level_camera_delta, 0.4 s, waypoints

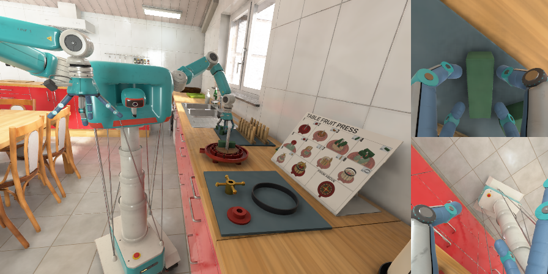R -359 169 591, 1 100 0, -34 1 94, 62, tips 0 -38 123, 95 0 110, 0 38 123, -95 0 110. L 169 375 1296, 0 100 1, -100 0 0, 60, tips 0 36 123, 37 0 123, 0 -37 123, -37 0 123. Base. Camera 416, 3 32 95, 100 -8 0

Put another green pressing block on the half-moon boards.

R500500500500500500501t500501500i501500499m500500500r497500498 L500502500500500500485t500492500i492500500m500508500r507500500 B500500500
